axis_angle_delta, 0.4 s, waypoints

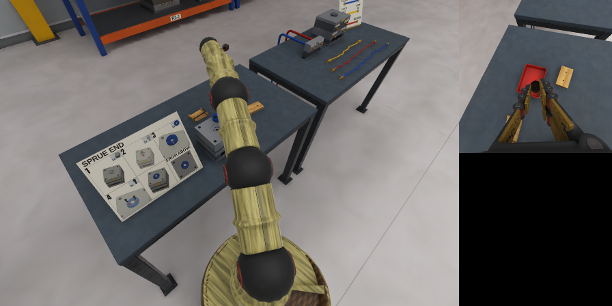R 732 -646 219, 13 -53 -84, -98 -20 -3, 18. Camera 30 128 910, 41 -46 -79, -75 -66 0

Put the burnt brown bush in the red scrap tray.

position: 3.3 -4.9 -11.2; rotation: -0.93 0.02 0.38 7.9; gripper: 1.0
